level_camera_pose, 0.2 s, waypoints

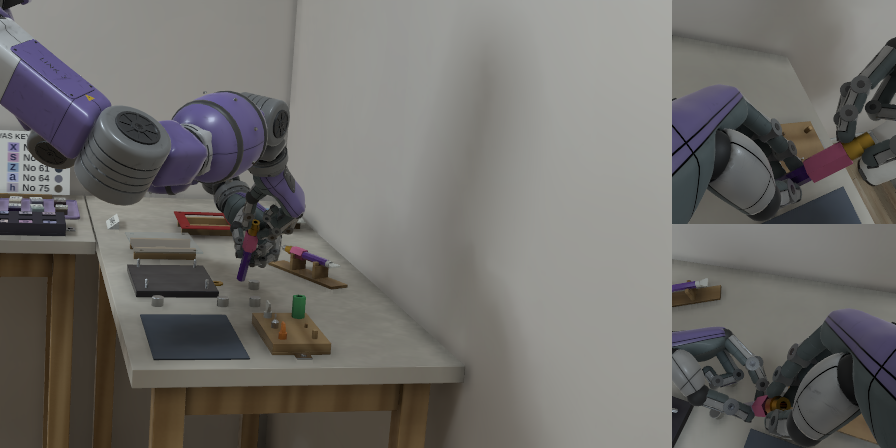R -94 361 1718, -46 78 43, 88 37 29, 10, tips 14 32 124, 23 56 125, 6 58 125, -10 43 56. L -108 418 1759, -16 45 -88, -96 -28 4, 7, tips 15 -35 123, 25 -57 125, 7 -58 125, -10 -42 56. Base. Camera 528, 2 20 98, 100 -8 0
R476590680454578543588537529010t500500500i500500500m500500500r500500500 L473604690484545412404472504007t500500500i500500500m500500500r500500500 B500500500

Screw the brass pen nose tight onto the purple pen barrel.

R476591679456572554581558489000t502510497i499495498m500494497r500499501 L473604690484545412404472503000t508456472i493525487m497524485
